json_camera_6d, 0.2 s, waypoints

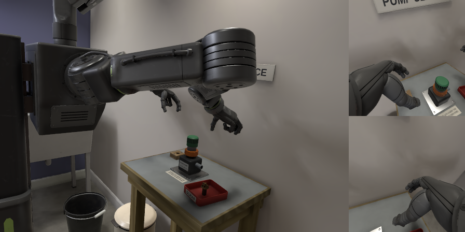R 179 48 816, -3 74 67, 99 10 -6, 70, tips 12 -2 104, 20 80 105, 5 80 106, -8 33 56, -18 33 50. L -11 -29 980, 25 95 -19, -76 7 -64, 61, tips 13 -2 104, 20 -76 105, 5 -76 105, -9 -34 55, -18 -33 50. Camera 421, 9 -97 -21
{"right": {"position": [0.179, 0.048, 0.816], "rotation": [0.111, -0.664, 0.739, 0.993, 0.098, -0.062], "gripper": 0.070, "thumb": [0.012, -0.002, 0.104], "index": [0.020, 0.080, 0.105], "middle": [0.005, 0.080, 0.106], "ring": [-0.008, 0.033, 0.056], "little": [-0.018, 0.033, 0.050]}, "left": {"position": [-0.011, -0.029, 0.980], "rotation": [0.595, -0.302, -0.745, -0.765, 0.071, -0.640], "gripper": 0.061, "thumb": [0.013, -0.002, 0.104], "index": [0.020, -0.076, 0.105], "middle": [0.005, -0.076, 0.105], "ring": [-0.009, -0.034, 0.055], "little": [-0.018, -0.033, 0.050]}}

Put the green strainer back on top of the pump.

{"done": true}
